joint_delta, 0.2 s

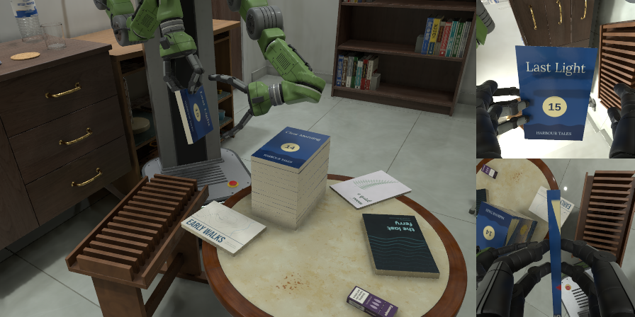R joints -17 -35 77 79 134 127 -91, 473 -81 803, 33 8 -94, -42 -88 -23, 7, tips 18 -12 145, 18 12 146, -18 12 146, -18 -12 146. L joints 3 20 35 18 127 -148 -70, 471 5 741, -43 -87 -23, 33 9 -94, 126, tips 19 84 141, 18 -83 141, -18 -83 141, -18 83 141. Torso joints 563. Base. Camera 1478 -254 1150, -83 26 -49, 31 95 -4

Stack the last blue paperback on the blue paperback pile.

R501499501501500501500493t500522488i500467480m500467480r500533480 L495484508513496512496500t500501500i500500500 B500500500
